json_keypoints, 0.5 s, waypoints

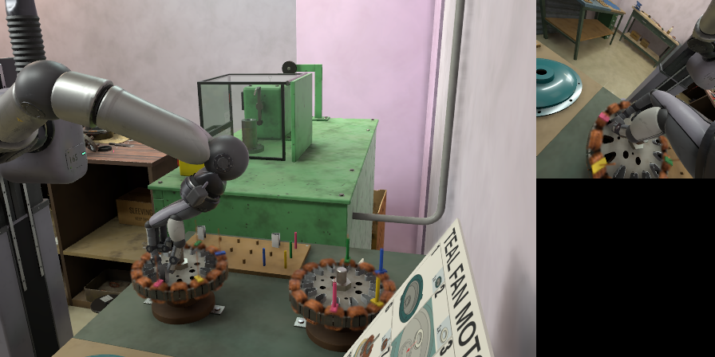R 454 -353 96, -3 -27 -96, -97 22 -3, 1, tips 12 28 105, 13 47 105, 6 37 60, -8 34 53. Base. Camera 712 -982 449, -13 94 -31, 99 13 -3
{"arm": {"points": [457.9, -320.5, 211.3, 464.5, -355.0, 96.1, 443.7, -350.2, 95.4], "thumb": [12.3, 28.0, 104.5], "index": [13.5, 47.2, 105.2], "middle": [5.7, 36.8, 59.9], "ring": [-8.4, 33.9, 52.8]}, "base": [0.0, 0.0, 0.000]}

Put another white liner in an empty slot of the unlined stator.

{"arm": {"points": [456.7, -336.3, 212.0, 464.3, -358.8, 94.0, 444.9, -354.3, 93.5], "thumb": [12.6, 31.0, 103.7], "index": [13.5, 44.2, 104.1], "middle": [5.7, 36.8, 60.3], "ring": [-8.4, 33.9, 54.0]}, "base": [0.0, 0.5, 0.000]}
